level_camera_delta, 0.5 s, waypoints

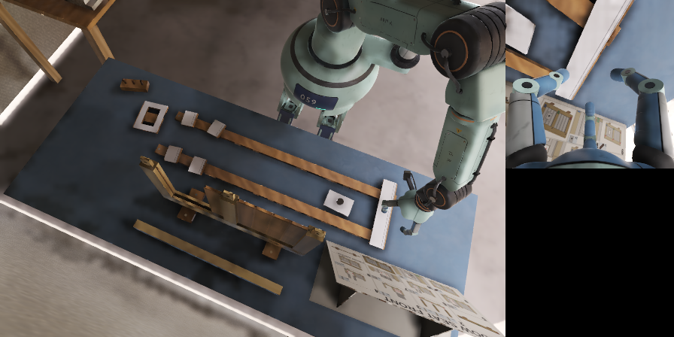R 482 938 239, 1 100 1, 94 -1 -35, 70, tips 0 -43 147, 37 22 147, -37 22 146. Base. Camera 1026, 3 92 38, 100 -3 0

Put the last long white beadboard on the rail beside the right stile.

R496518492499500500499t500500499i500500499m500500500 B500500500
